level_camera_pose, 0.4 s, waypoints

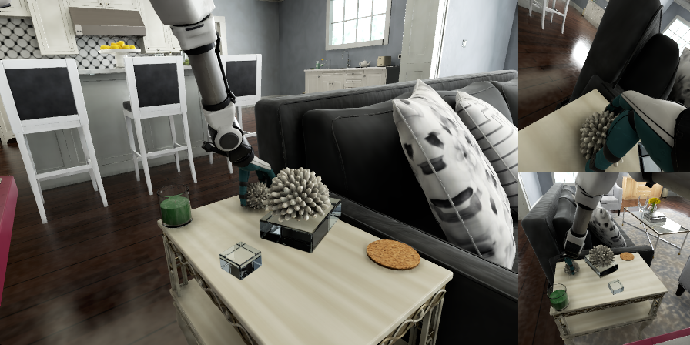R -28 345 796, 0 100 0, 61 0 79, 82, tips 15 -3 125, 21 93 125, 4 96 125, -13 92 121. Camera 373, -2 33 94, 100 5 0
R493586449500600500561500579082t500500500i500500500m500500500r500500500

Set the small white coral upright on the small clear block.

R493583449500600501561499579068t500520501i499489500m500493500r501496500
